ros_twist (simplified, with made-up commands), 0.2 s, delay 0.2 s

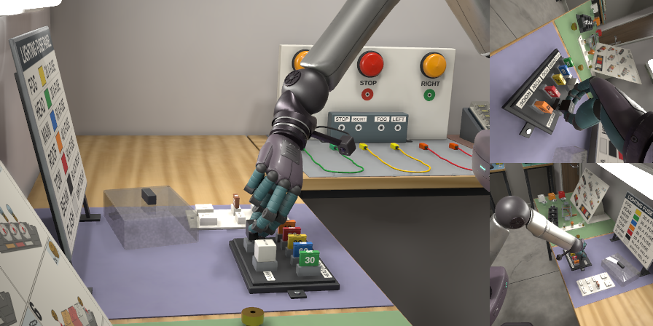R 525 341 905, 48 15 -87, -31 95 -1, 20, tips 13 29 123, 23 63 125, 6 64 125, -10 42 56, -22 42 51. Camera 406 1306 1231, 14 -96 -23, -99 -15 3

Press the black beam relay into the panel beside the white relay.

twist: {linear: {x: 0.010, y: -0.035, z: -0.040}, angular: {x: 0.41, y: 0.15, z: -0.26}}
gripper: {position: 0.005}
thumb: {thumb_x: 0.000, thumb_y: 0.000, thumb_z: 0.000}
index: {index_x: 0.000, index_y: 0.000, index_z: 0.000}
middle: {middle_x: 0.000, middle_y: 0.000, middle_z: 0.000}
ring: {ring_x: 0.000, ring_y: 0.000, ring_z: 0.000}
little: {little_x: 0.000, little_y: 0.000, little_z: 0.000}
